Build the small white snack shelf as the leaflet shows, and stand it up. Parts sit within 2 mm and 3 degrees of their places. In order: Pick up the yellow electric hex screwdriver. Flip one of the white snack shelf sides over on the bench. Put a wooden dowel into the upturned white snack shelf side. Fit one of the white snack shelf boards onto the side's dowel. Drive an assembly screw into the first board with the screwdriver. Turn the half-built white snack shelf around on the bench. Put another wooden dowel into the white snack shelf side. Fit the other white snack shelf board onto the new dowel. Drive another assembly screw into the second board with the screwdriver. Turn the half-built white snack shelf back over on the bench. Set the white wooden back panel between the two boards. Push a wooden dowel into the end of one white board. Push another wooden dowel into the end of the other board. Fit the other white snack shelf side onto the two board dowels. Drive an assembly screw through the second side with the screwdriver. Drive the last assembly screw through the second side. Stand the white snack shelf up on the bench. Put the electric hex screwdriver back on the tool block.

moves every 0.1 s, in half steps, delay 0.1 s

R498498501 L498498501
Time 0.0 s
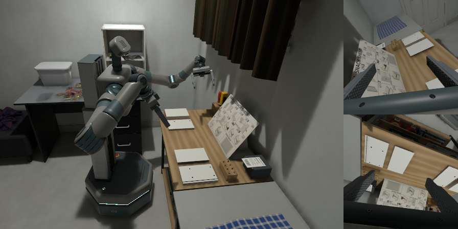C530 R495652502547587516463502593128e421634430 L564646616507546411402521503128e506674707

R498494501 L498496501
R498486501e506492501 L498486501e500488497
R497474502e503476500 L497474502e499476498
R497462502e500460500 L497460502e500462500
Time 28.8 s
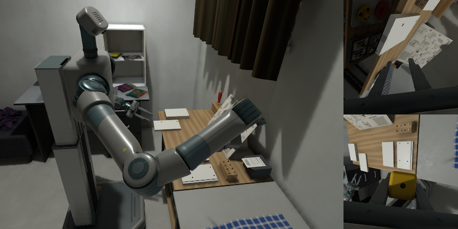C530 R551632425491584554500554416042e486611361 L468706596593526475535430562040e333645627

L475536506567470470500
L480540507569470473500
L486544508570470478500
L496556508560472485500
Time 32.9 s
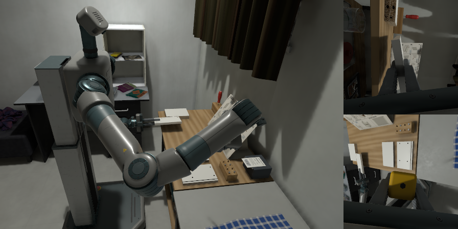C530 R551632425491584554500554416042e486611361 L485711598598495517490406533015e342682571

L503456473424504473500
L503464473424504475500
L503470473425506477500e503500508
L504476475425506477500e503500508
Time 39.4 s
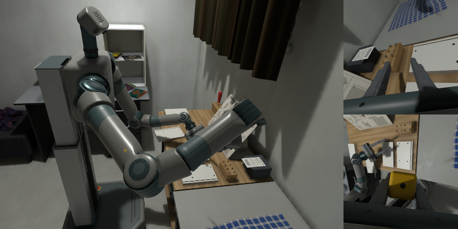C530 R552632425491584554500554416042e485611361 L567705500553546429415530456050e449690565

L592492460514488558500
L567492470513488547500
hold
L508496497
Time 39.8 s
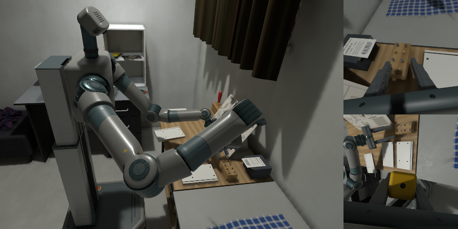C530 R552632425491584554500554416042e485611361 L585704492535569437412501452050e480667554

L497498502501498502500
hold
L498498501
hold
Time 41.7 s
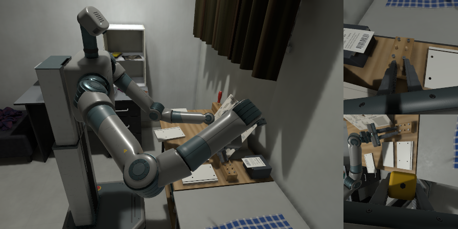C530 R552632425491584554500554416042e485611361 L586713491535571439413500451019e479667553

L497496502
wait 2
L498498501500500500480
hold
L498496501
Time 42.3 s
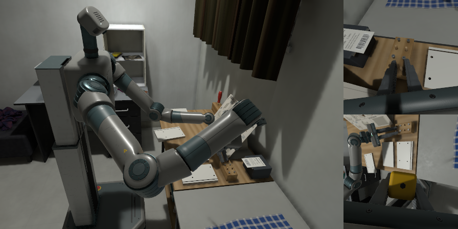C530 R552632425491584554500554416042e485611361 L586713491535571439413500451006e479667553

hold
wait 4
L497492502
L497470502
L493448507e506494513
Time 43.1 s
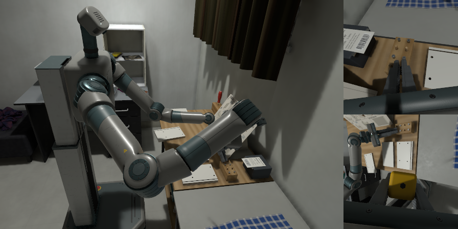C530 R552632425491584554500554416042e485611361 L586712491535571439413500451006e479667553

L477444531500498500500
L461458559500494500500
L443480586500492500500
L434494598497490500500
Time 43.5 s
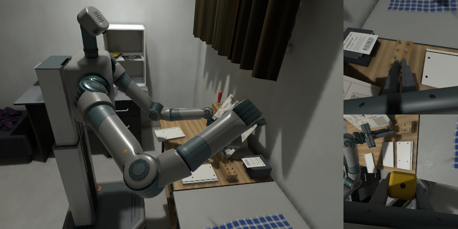C530 R552632425491584554500554416042e485611361 L583704496536571440414501449006e477670557

L430500603498490501500
L430504606498490501500
L430504606500490500500e432542567
L428506607500490500500
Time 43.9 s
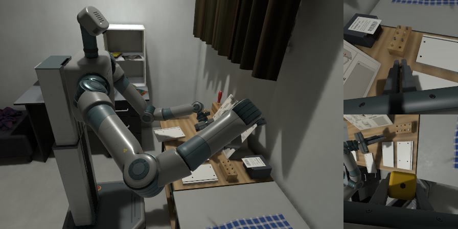C530 R551632425491584554500554416042e485611361 L572704514540571442417500444006e464681567

L430504606500490500500
L430502606498490501500
L431502607500490500500
L431504607500490500500
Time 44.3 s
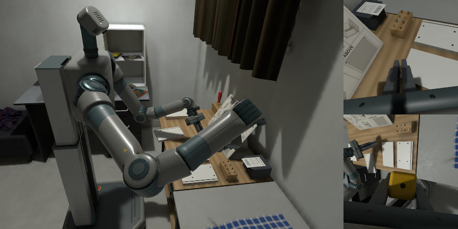C530 R551632425491584554500554416042e485611361 L558705535545571445422500437006e447689582

L431504607500490500500
L432504604500490500500
L432504604500490500500
L432504604498490501500e427506559
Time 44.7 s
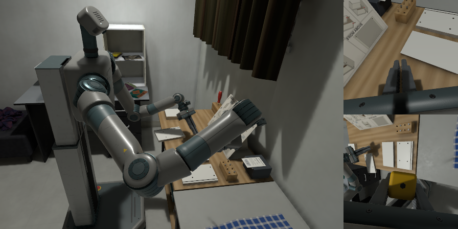C530 R551632425491584554500554416042e485611361 L546706554548570448426501432006e433692592

L430502606498488501500e425502560
L430502606500488500500
L430502606500490500500
L434508600500490500500
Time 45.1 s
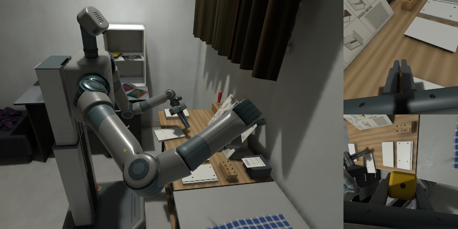C530 R551632425491584554500554416042e485611361 L535706570551570451431500428006e422692600

L447524581500492500500
L463540555
L482534530
L492520513501498502500
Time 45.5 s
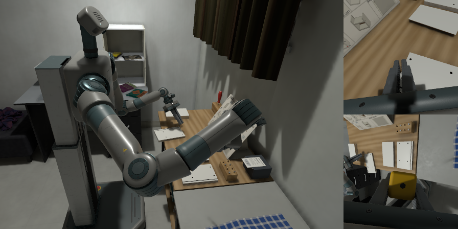C530 R551632425491584554500554416042e485611361 L525711586554570453434500425006e409692606

hold
hold
hold
hold
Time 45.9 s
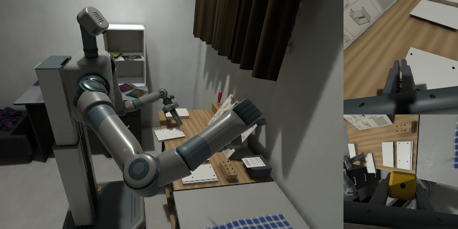C530 R552632425491584554500554416042e485611361 L525713587554571454435500424006e408692606

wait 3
L497504500
L497510500499500498500
L496512501
L496512501
hold
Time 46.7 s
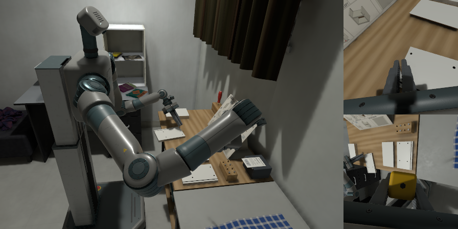C530 R551632425491584554500554416042e485611361 L524714587554570454435500424006e407692605

L497506502
L497508502
L497512502
L498516501
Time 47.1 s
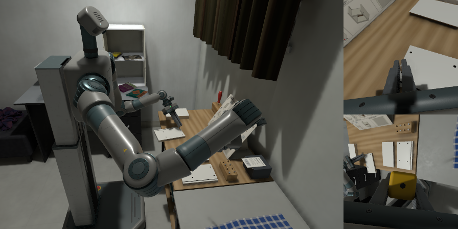C530 R551632425491584554500554416042e485611361 L524716587554570454435500424006e407692604

L498516501
hold
hold
hold
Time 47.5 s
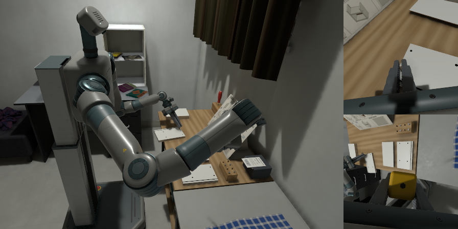C530 R551632425491584554500554416042e485611361 L524718587554570454435500424006e406692604

L498514501
L498520501
L497524500
L497526500
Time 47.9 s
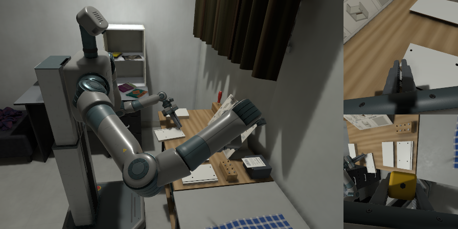C530 R551632425491584554500554416042e485611361 L524718587555570454435500424006e406692604

hold
hold
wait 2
L497510500
L497502500
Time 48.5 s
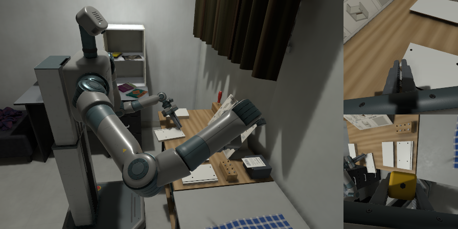C530 R551632425491584554500554416042e486611361 L524719587555569453435501424006e406693603

L497500500
hold
hold
hold
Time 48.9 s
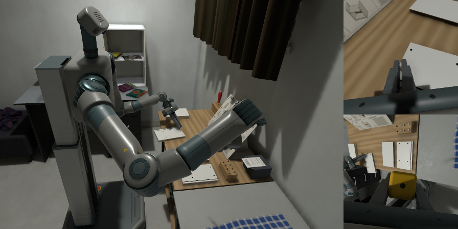C530 R552632425491584554500554416042e486611361 L524719587554570454435500424006e406693604

hold
hold
L498500501500500500514
hold
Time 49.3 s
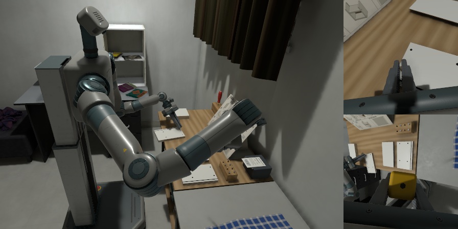C530 R552632425491584554500554416042e485611361 L524719587554570454435500424006e406693603

hold
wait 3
L498492504
L502470510502502499500
L508448526505506497500
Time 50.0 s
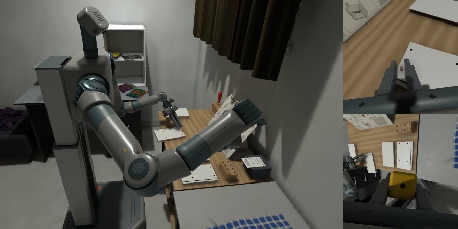C530 R551632425491584554500554416042e485611361 L524719587554570454435500424020e406693604

L523448557510516490500
L536464590518524485500
L544476611522530479500
L547478619524532478500
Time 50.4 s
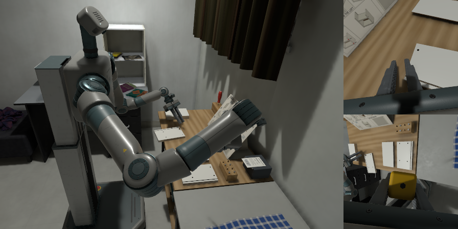C530 R551632425491584554500554416042e485611361 L528711595554571454429508430020e411688612

L547476619524532478500
L548476618525530480500
L548480618525530480500
L548486618525530480500
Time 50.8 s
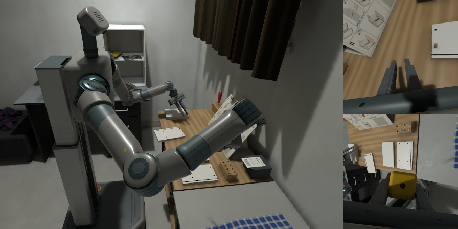C530 R552632425491584554500554416042e485611361 L537708616553571453419527448020e421679625

L547496619524530478500
L547506619524530478500
L546520614525530480500
L543528607523528481500
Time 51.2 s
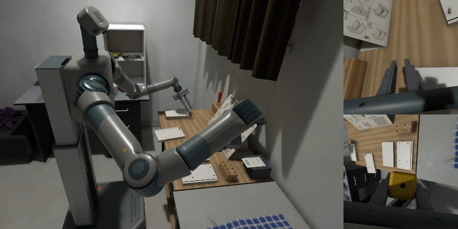C530 R552632425491584554500554416042e485611361 L546707637554570453416544469020e433668634

L529522573518520487500
L513512535
hold
hold
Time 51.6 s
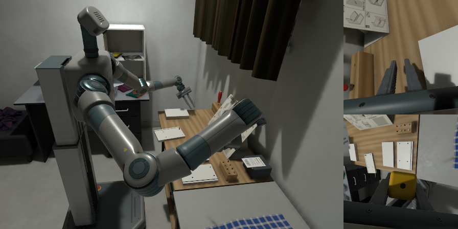C530 R552632425491584554500554416042e485611361 L552711652553570453417553486020e445659637

hold
hold
hold
hold
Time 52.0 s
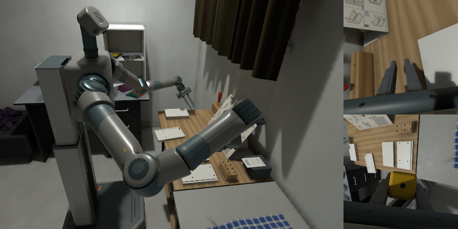C530 R551632425491584554500554416042e485611361 L552711652553571454417554486020e445659637

L498498497
hold
hold
hold
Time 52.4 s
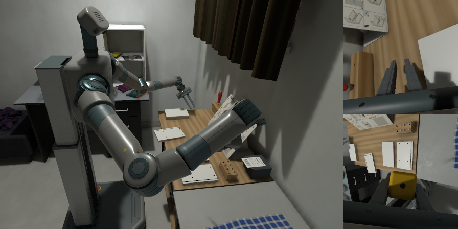C530 R551632425491584554500554416042e485611361 L552711652553571454417554486020e444659636

L498528501499500498480
L497554500
L487568499
L474556498
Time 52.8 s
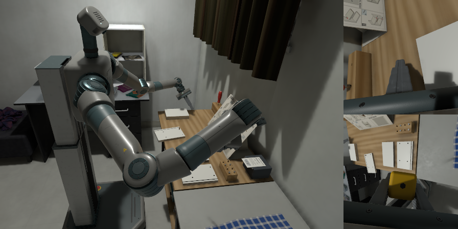C530 R551632425491584554500554416042e485611361 L552716652553571453417554486000e446660635

L454536493502500499500
L439514489
L429502489
L427498490
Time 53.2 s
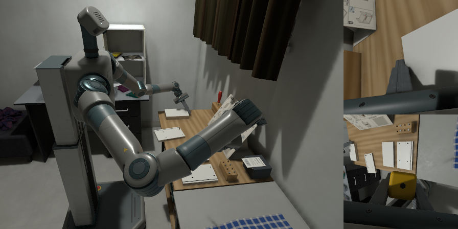C530 R551632425491584554500554416042e485611361 L544723650554570454417555486000e435666634

L437488490
L450476491
L447474491
L434482490
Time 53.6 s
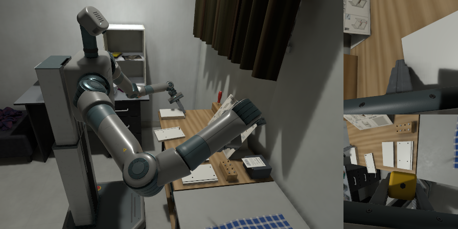C530 R551632425491584554500554416042e485611361 L535721649554571454417555486000e425669635

L423490488
L422496486
L436498489
L453500492
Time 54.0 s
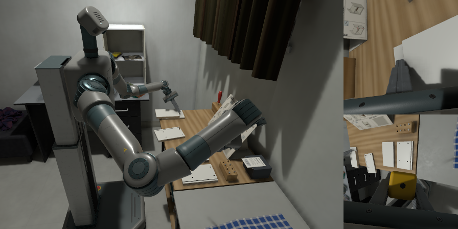C530 R551632425491584554500554416042e485611361 L523719647554571454417555486000e411671636

L475500496
L490500500
L511496502
L528484505
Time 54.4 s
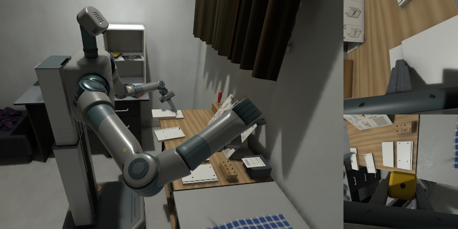C530 R551632425491584554500554416042e485611361 L517719646554570454417555486000e405672636

L528452505
L515424504
L503434500
L497462500
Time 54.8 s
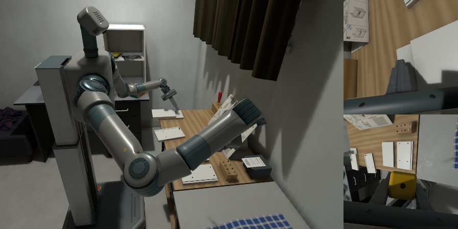C530 R552632425491584554500554416042e485611361 L521713647554571454417554486000e409670638

hold
hold
L500500500
hold
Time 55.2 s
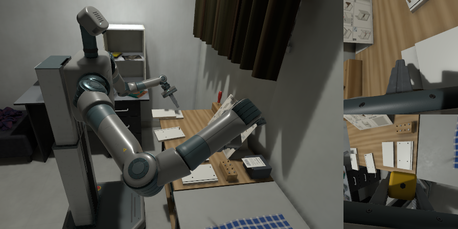C530 R551632425491584554500554416042e485611361 L521708647554571454417554486000e409668640

hold
L483494500524508488540
L468492500547516477500
L454488501564520470500
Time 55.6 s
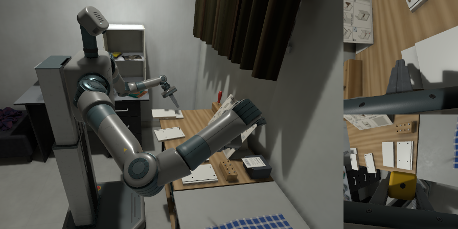C530 R552632425491584554500554416042e485611361 L521708647555571456418556489003e408669639

L453484499567522467500
L451484500569522466500
L448486500569520466500
L442486497569518466500
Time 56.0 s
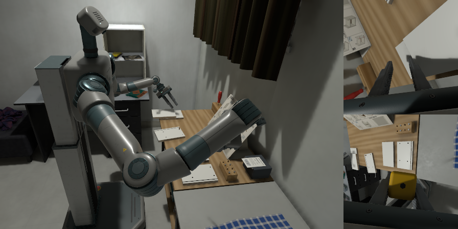C530 R551632425491584554500554416042e485611361 L513706647564573478431568526040e389670637

L438484495569518466500
L432484494570516468500
L426486496570512468500
L421488495573510471500
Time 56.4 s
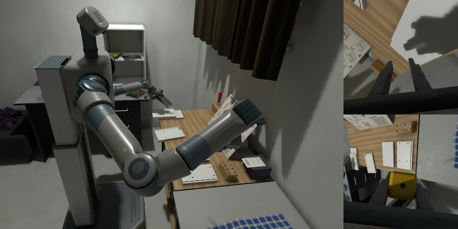C530 R551632425491584554500554416042e485611361 L500703646579561503452559565040e362672623

L417490493573506475500
L417492493575504479500
L417496493576502483500
L418500492578502489500
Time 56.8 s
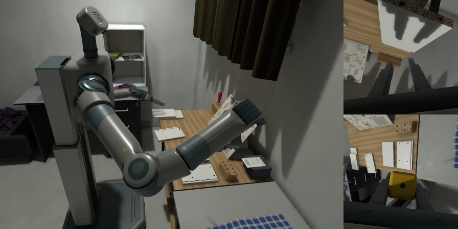C530 R551632425491584554500554416042e486611361 L488702645587545521462534586040e347673608

L420502490579502494500
L425506491579504498500
L430508491577506502500
L437512490578508506500
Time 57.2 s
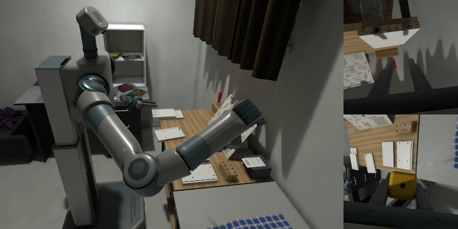C530 R551632425491584554500554416042e486611361 L473702643589526537464490593040e335673587

L443514491577508509500
L450516491577512512500
L454516491575514513500
L461518490575516516500
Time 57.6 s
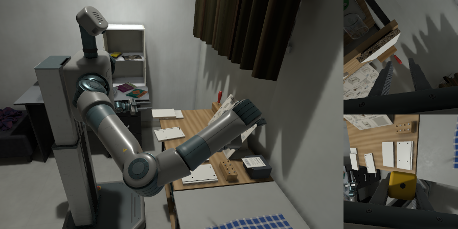C530 R551632425491584554500554416042e486611361 L463704641591511541471446579040e331673574

L466520490574518514500
L475524488572520515500
L479526491572524515500
L486530490572526515500e511506522
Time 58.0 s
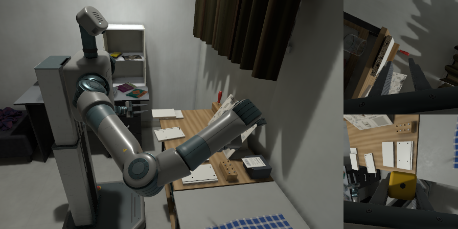C530 R551632425491584554500554416042e486611361 L457708639594503534485413548040e331673570

L491536491569526515500e515510528
L507554495554520511500e531524527
L519566499537514508500e545534522
L518552502
